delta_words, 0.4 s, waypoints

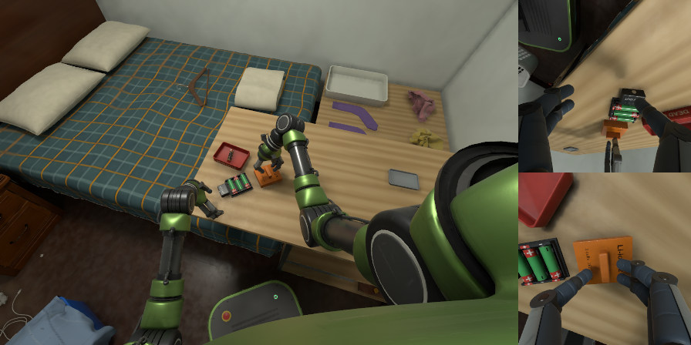R 38 802 515, 0 100 0, 93 0 37, 34, tips 0 -26 145, 12 25 147, -12 24 147. L -170 791 361, 36 92 14, -43 3 90, 86, tips 0 52 145, 12 -51 147, -12 -51 146. Base. Camera 1646, 0 85 53, 100 0 0

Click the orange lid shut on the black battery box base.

R down 20 close 14t500508500i500492500m500491500 L right 0 open 1t500500500i500499499m500500500
